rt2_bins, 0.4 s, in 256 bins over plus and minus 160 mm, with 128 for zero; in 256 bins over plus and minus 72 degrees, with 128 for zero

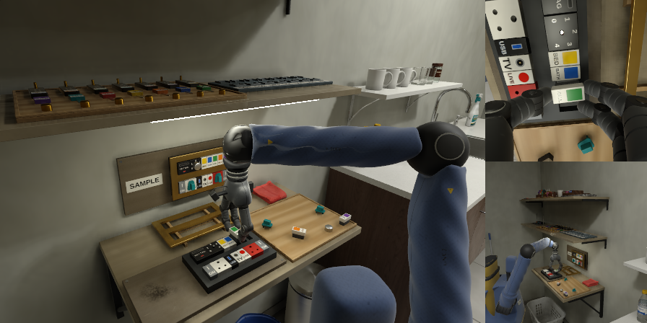R 519 110 78, 2 -2 -100, 95 31 1, 37, tips 0 -29 176, 15 32 178, -15 28 178. Base. Camera -209 233 602, 91 -17 -38, -17 -98 2

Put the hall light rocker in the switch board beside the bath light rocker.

0 128 129 123 128 128 128 222 128 126 129 128 128 129 128 128 128 128 128 128
